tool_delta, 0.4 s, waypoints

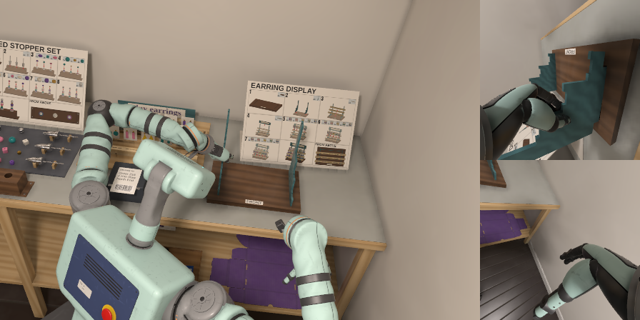R 257 894 614, -25 96 -9, 91 26 32, 81, tips 13 -10 103, 18 89 104, 3 90 105. L 51 982 1142, 12 73 67, -97 -8 25, 0, tips 14 -34 104, 18 -49 105, 2 -46 106. Base. Camera 1089, 7 65 76, 99 -11 0

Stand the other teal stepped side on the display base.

R500500500500500500500 L502500502501504500499t500486494i500508497m501506497 B500500500
